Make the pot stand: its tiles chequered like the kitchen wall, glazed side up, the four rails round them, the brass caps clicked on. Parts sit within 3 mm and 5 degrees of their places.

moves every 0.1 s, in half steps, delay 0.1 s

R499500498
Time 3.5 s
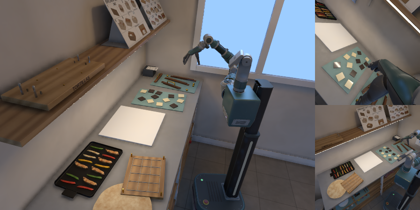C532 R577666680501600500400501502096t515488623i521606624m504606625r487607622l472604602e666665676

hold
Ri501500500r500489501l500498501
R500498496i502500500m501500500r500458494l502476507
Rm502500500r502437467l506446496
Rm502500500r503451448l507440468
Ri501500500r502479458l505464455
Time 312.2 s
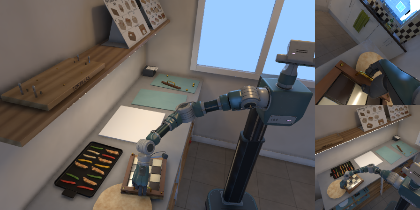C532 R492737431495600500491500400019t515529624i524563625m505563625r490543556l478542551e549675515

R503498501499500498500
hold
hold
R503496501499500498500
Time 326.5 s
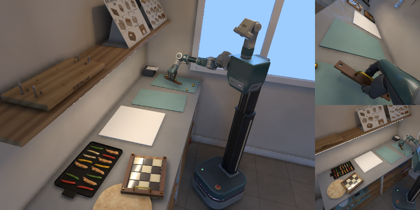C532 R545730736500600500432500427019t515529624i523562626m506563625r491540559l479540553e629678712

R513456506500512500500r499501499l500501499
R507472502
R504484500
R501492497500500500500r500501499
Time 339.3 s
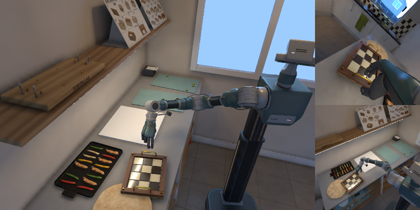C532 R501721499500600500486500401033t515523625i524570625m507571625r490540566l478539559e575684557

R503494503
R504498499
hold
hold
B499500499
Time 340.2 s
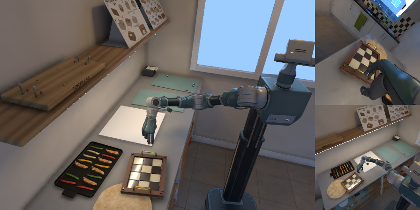C532 R501719505500600500483500401033t515523625i524570625m507571625r490540566l478539559e576684560

R502498506 B468493453
B462492445
B457492437
B453492431
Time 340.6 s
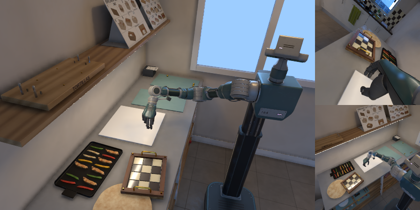C532 R499719540501600500470500404033t515523625i524570625m507571625r490540566l478539559e581684584

B450492425
B447491422
B446491420
B445491420
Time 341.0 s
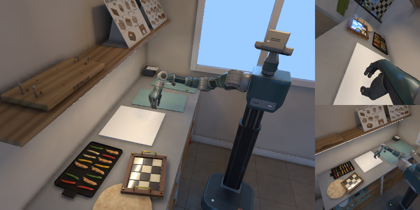C532 R507719598501600500450500413033t515523625i524570625m507571625r490540566l478539559e597684623

B446491420
R503498497501500502500 B448491423
B451492428
B455492434
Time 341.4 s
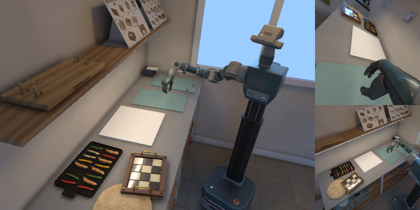C532 R533719664500600500429500429033t515523625i524570625m507571625r490540566l478539559e623685660

B460493440
B466493448
B472494458
B479495468
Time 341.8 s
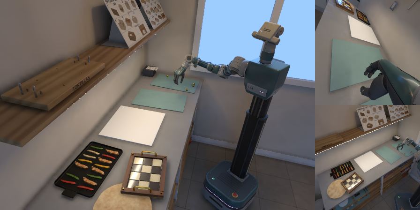C532 R559719701500600500418499442033t515523625i524570625m507571625r490540566l478539559e649685684

B486497479
B493498490
hold
hold
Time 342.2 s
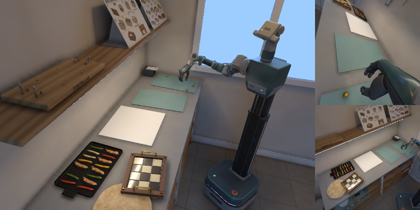C532 R568719712500600500415500447033t515523625i524570625m507571625r490540566l478539559e659685692

hold
hold
hold
hold
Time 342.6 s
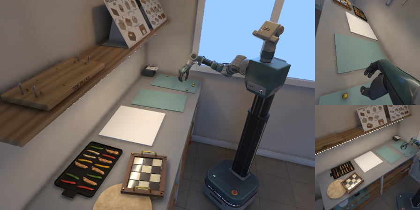C532 R568719712500600500415500447033t515523625i524570625m507571625r490540566l478539559e659685692

hold
hold
R506508498
R513520500
R522534501500502500500
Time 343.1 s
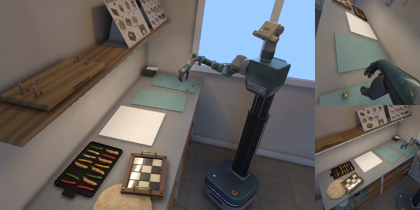C532 R568719712500600500415500447033t515523625i524570625m507571625r490540566l478539559e659685691

R529544502500504500500
R530548501500506500500
R529546502502508499500
R524538502
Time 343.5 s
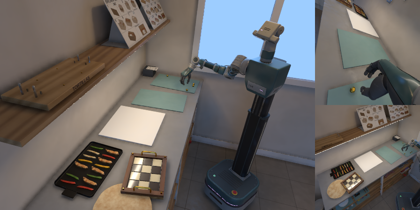C532 R574728713500600500414500449033t515523625i524570625m507571625r490540566l478539559e664689688

R517528500500502500500
R513520500500502500500
R508514499
R506510498
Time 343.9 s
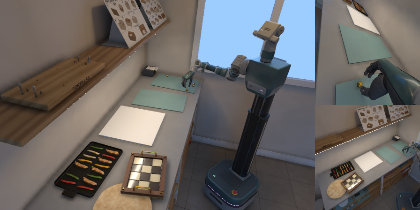C532 R578735714500600500413500451033t515523625i524570625m507571625r490540566l478539559e667691686

R504506499
R503502497
R501500497
hold
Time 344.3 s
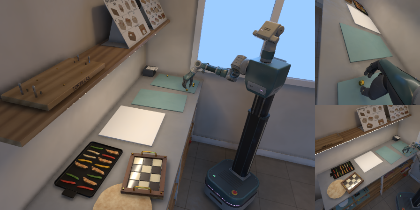C532 R579736714500600500413500452033t515523625i524570625m507571625r490540566l478539559e668692685

hold
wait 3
R498500494
hold
hold
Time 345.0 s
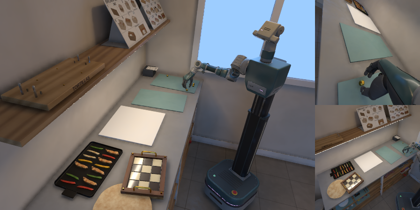C532 R579737714500600500413500452033t515523625i524570625m507571625r490540566l478539559e668692685

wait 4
R499508498
R499520498
R497528499
R498526501
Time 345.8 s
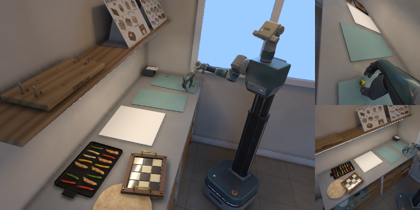C532 R579739714500600500412500452033t515523625i524570625m507571625r490540566l478539559e667693685

R499520498
R500512496
hold
hold
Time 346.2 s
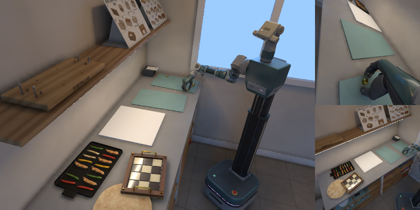C532 R578743714500600500413500452033t515523625i524570625m507571625r490540566l478539559e666694684

R499500498t500506499i500496500m500495500
R499498498
Rt500506500i500496500m500495500
Rt500503500i500496500m500495500
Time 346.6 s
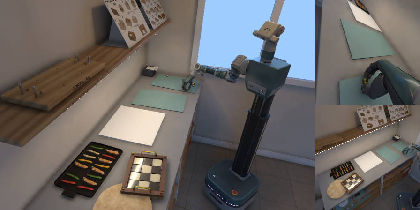C532 R578743715500600500413500452024t515528624i524567625m507566625r490540566l478539559e666694684

Rt500503500i500496500m500495500
Rt500504500i500496500m500495500
Ri500496500m500495500
Rt500504500i500495500m500495500
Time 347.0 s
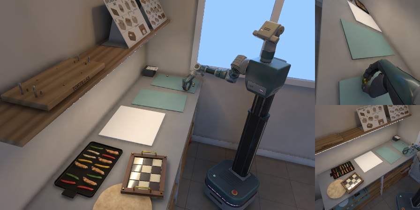C532 R578743715500600500413500452015t515531624i524562625m507561625r490540566l478539559e666694684

Rt500499500i500495500m500500499
Ri500495500
Rt500505499i499499500m500497499
Rt501512497i499499499m499494499r500500498l500500499
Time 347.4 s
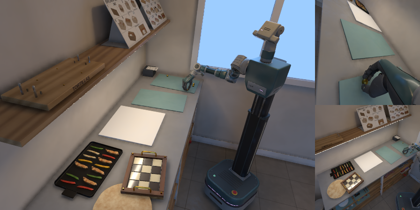C532 R578743715500600500413500452014t515530625i524558626m507560625r490540566l478539559e666694684

Rt501510498m500496500r500500497l501500497
R499498498i499497499m500496499r500500497
R496490500t501509498m500495498r500500497l501501498
R491482503i499496498r500500497l500500498
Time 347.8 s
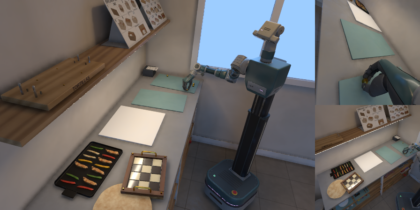C532 R578743715500600500413500452011t515533625i524559626m507559626r490540563l479539557e666694684

R481470507r500500497l500500498
R474460512500498500500t500509497r500500497l500500498
R466446517500496500500r500501497l500501498
R461438521500496500500
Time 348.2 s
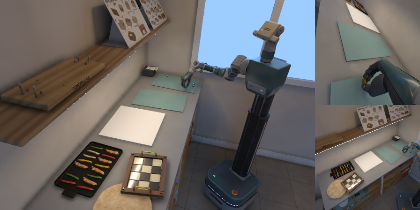C532 R574736717500600500413500451011t516533624i523559625m506559626r490540559l479540554e663691687

R458436520500496500500
R460440519500496500500m500494497r499501498l500501498
R468450516502496499500
R476462511r500501499
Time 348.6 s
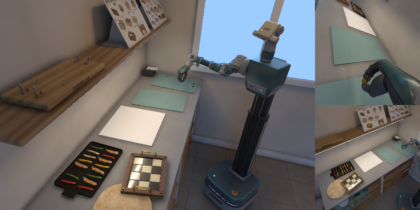C532 R566725721500600500414500448011t516533624i523559625m507558626r490541557l478541552e654684692

R485474506r500502499
R492484501500500500500t499510497
R497492499
Rm499494497
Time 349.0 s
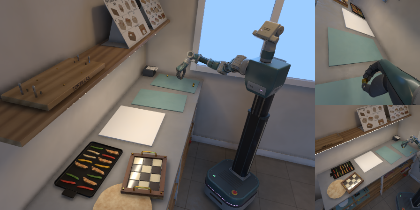C532 R562718724500600500415500448011t515533624i523559625m507558625r490543556l478541551e649681694

hold
Rt500511497m499493497
hold
Ri500496499 B504501506
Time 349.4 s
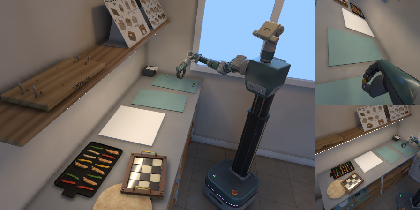C532 R562718724500600500415500448011t515533624i523559625m506558625r490543556l478541551e649681694

B510503515
B518505527
B525507537
R495498493 B532509547
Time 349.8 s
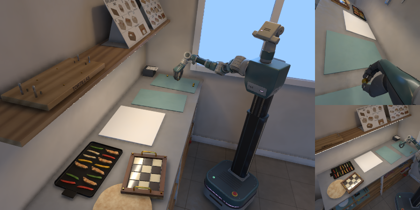C532 R556718716500600500417500444010t515533624i524559625m506558625r490543556l478541551e643681690

B538511556
B542513564
B546515570
B549517574
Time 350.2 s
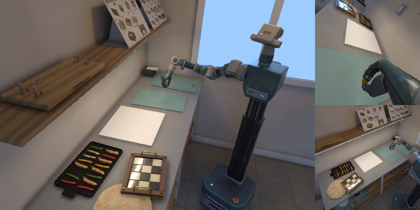C532 R524719673500600500429500430010t515533624i524559625m506558625r490543556l478541551e619681668

B551517578
B552518580
B552518581
B552517579
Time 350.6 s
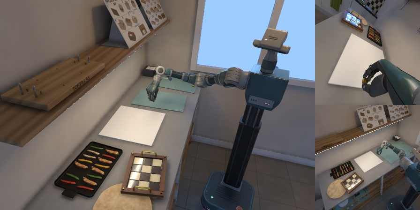C532 R499718613500600500447500415010t515533624i524559625m506558625r490543556l478541551e593681631

B550516577
B548515572
B544514567
B540513560
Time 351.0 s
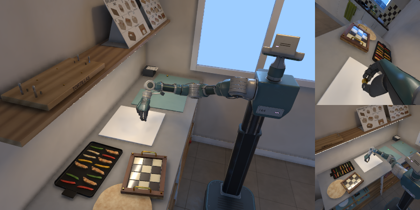C532 R488718551500600500468500405010t515533624i524559625m506558625r490543556l478541551e575681589

B534511552
B528509543
B521506533
B515504522
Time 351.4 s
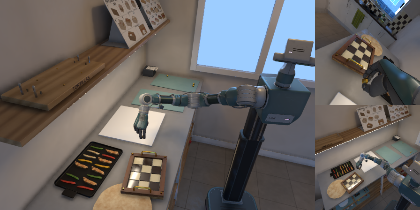C532 R489718510500600501482501402010t515533624i524559625m506558625r490543556l478541551e569680558

B507502511
hold
hold
Rt499511497i499496499m500492496
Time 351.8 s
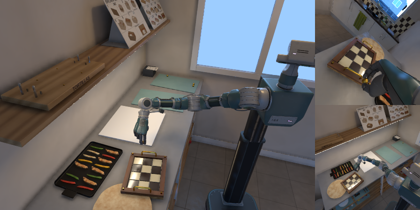C532 R489718502500600500485500401010t515533624i524559625m506558625r490543556l478541551e568680549

hold
hold
R495506493
R484514491
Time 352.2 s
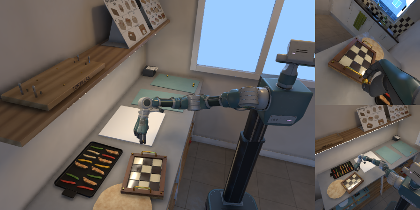C532 R489718502500600500485500401010t515533624i524558625m506558625r490543556l478541551e568681549

R470526483500498500500
R462536478500496500500
R459536477500494500500
R463532480500494500500
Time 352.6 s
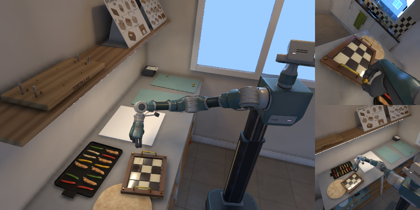C532 R482725499500600500487500401010t515532624i524558625m506558625r490543556l478541551e563680543

R470526483501496502500
R478522487501498502500
R486514490
R489508493
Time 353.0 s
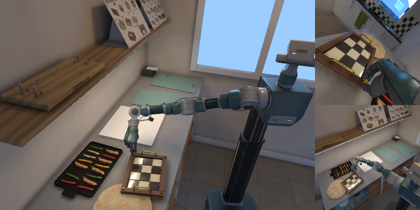C532 R475731496500600500490500401010t515532624i524558625m506558625r490543556l478541551e556677533

R494506496
R499502496
R503500497
R504500499
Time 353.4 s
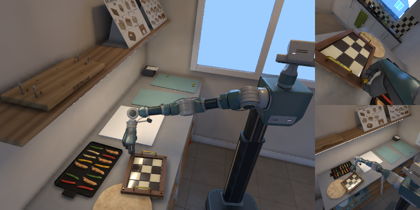C532 R473732495500600500490500401010t515532624i524558625m506558625r490543556l478541551e553675529

hold
hold
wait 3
R507496502
R508496504
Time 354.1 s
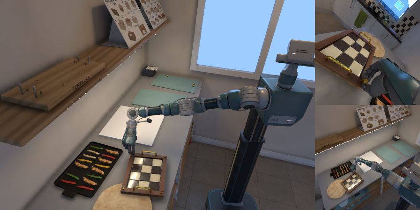C532 R473732495500600500490500401010t515532624i524558625m506558625r490543556l478541551e553675528

hold
hold
R506498498
hold
hold
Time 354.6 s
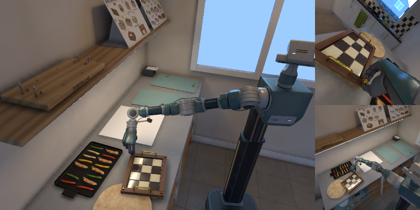C532 R473732495500600500490500401010t515532624i524558625m506558625r490543556l478541551e553675529

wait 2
R504502499502498499500
R503506497
R503504497
R504502499
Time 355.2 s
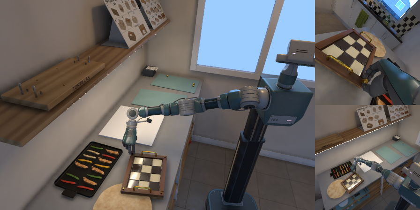C532 R473733495501600501490501400010t515532624i524558625m506558625r490543556l478541551e553675528

R506502498
R506502498
R506502500
R506502498
